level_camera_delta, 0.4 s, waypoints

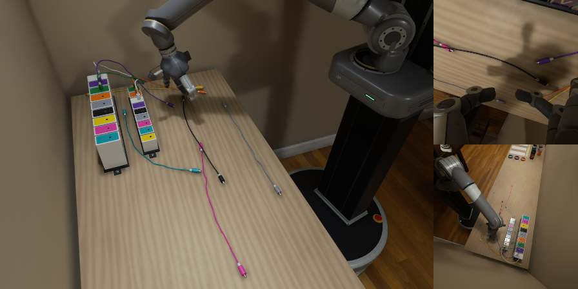R -114 720 1003, 28 96 -3, -50 17 85, 36, tips 0 -31 158, 30 125 157, 0 28 160, -30 125 157. Base. Camera 813, 0 70 71, 100 0 0

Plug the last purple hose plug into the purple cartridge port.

R476504517509555509499t500500500i500500500m500500500r500500500 B500500500
